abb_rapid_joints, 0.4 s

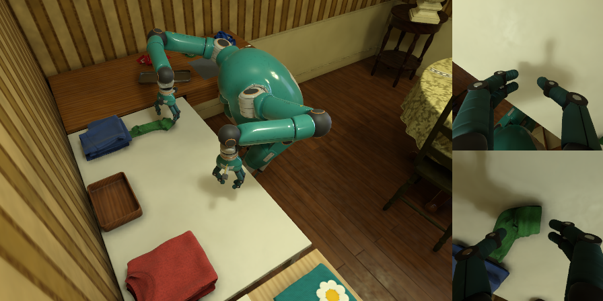R joints 134 43 -84 109 99 -89 -43, 443 -8 68, 11 -10 -99, -73 67 -15, 69, tips 0 -44 146, 12 43 146, -12 43 147. L joints 116 142 -82 125 -70 90 -22, 285 500 102, 0 -1 -100, 85 -52 1, 30, tips 0 24 146, 12 -23 146, -12 -23 147. Torso joints 315. Base. Camera 493 1160 958, -20 -68 -71, -96 29 -1
T_ROB_R: MoveAbsJ [134.0,43.4,-83.6,109.3,98.7,-89.2,-43.0], vmax, fine, tool0;
T_ROB_R: g_MoveTo 69.3;
T_ROB_R: Set_thumb [0.0,-43.9,145.6];
T_ROB_R: Set_index [11.5,42.6,146.5];
T_ROB_R: Set_middle [-11.5,42.5,146.5];
T_ROB_L: MoveAbsJ [116.5,142.0,-82.3,124.6,-70.3,89.7,-22.0], vmax, fine, tool0;
T_ROB_L: g_MoveTo 30.1;
T_ROB_L: Set_thumb [0.0,24.3,145.6];
T_ROB_L: Set_index [11.5,-22.9,146.2];
T_ROB_L: Set_middle [-11.5,-22.9,146.5];
Set_torso [315.4];
Set_base [0.0,0.0,0.0];

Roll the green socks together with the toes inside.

T_ROB_R: MoveAbsJ [130.6,48.5,-81.7,107.0,101.0,-87.7,-50.7], vmax, fine, tool0;
T_ROB_R: g_MoveTo 70.3;
T_ROB_R: Set_thumb [0.0,-44.5,145.4];
T_ROB_R: Set_index [11.5,43.3,146.3];
T_ROB_R: Set_middle [-11.5,43.3,146.3];
T_ROB_L: g_MoveTo 30.3;
T_ROB_L: Set_thumb [0.0,23.7,145.1];
T_ROB_L: Set_index [11.5,-23.2,146.3];
T_ROB_L: Set_middle [-11.5,-23.3,146.6];
Set_base [0.1,0.1,0.0];
